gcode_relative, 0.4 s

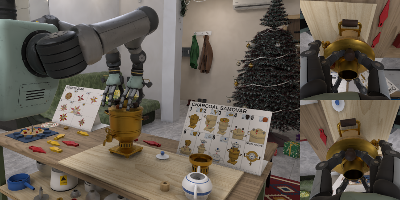R 627 -63 276, 1 9 -100, -100 5 -1, 20, tips 0 -20 144, 23 78 145, 0 18 146, -23 78 145. L 628 53 276, -1 -11 -99, 100 -5 0, 20, tips 0 19 145, 23 -78 145, 0 -19 146, -23 -78 145. Base. Camera -381 -818 536, 82 54 -19, 55 -83 1

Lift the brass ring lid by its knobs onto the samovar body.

T1 G91 G1 X0.4 Y0.0 Z2.2 A0.0 B0.0 C0.0 S40.9
T1 M100 (thumb) 0.0 -12.2 0.2
T1 M100 (index) 0.0 12.6 -6.9
T1 M100 (middle) 0.0 12.3 0.1
T1 M100 (ring) 0.0 15.8 -9.5
T2 G91 G1 X-0.1 Y0.6 Z2.7 A0.0 B0.0 C0.0 S41.4
T2 M100 (thumb) 0.0 12.4 -0.3
T2 M100 (index) 0.0 -14.1 -8.1
T2 M100 (middle) 0.0 -12.2 0.0
T2 M100 (ring) 0.0 -14.1 -8.1
